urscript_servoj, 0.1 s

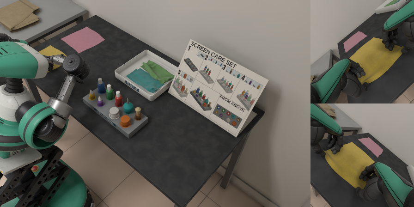R joints 136 -11 -92 102 70 -84 108, 401 232 15, 3 11 -99, 98 18 5, 25, tips 15 27 124, 21 66 125, 4 68 125, -12 64 121, -28 66 109. L joints 131 123 -90 134 100 -68 -2, 409 388 14, 1 -10 -99, -97 25 -4, 21, tips 15 -30 123, 21 -66 125, 4 -68 124, -13 -64 122, -27 -66 110. Torso joints 61. Base. Camera -169 -1016 1124, 52 41 -75, 63 -78 1
servoj([2.3823, -0.1966, -1.6092, 1.7746, 1.2281, -1.4671, 1.8900]) # right
rq_move(188) # right
set_thumb([0.015, 0.027, 0.124]) # right
set_index([0.021, 0.066, 0.125]) # right
set_middle([0.004, 0.068, 0.125]) # right
set_ring([-0.012, 0.064, 0.121]) # right
set_little([-0.028, 0.066, 0.109]) # right
servoj([2.2922, 2.1412, -1.5762, 2.3331, 1.7492, -1.1893, -0.0275]) # left
rq_move(199) # left
set_thumb([0.015, -0.030, 0.123]) # left
set_index([0.021, -0.066, 0.125]) # left
set_middle([0.004, -0.068, 0.124]) # left
set_ring([-0.013, -0.064, 0.122]) # left
set_little([-0.027, -0.066, 0.110]) # left
set_torso([0.061])
set_base([0.000, 0.000, 0.0000])

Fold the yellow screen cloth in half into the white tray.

servoj([2.3802, -0.1968, -1.6167, 1.7709, 1.2210, -1.4634, 1.8890]) # right
rq_move(206) # right
set_thumb([0.015, 0.033, 0.123]) # right
set_index([0.021, 0.064, 0.124]) # right
set_middle([0.004, 0.067, 0.125]) # right
set_ring([-0.012, 0.063, 0.121]) # right
set_little([-0.027, 0.065, 0.109]) # right
servoj([2.2894, 2.1331, -1.5800, 2.3303, 1.7455, -1.1833, -0.0234]) # left
rq_move(203) # left
set_thumb([0.015, -0.032, 0.123]) # left
set_index([0.021, -0.065, 0.124]) # left
set_middle([0.004, -0.069, 0.125]) # left
set_ring([-0.013, -0.063, 0.122]) # left
set_base([0.000, 0.000, 0.0001])
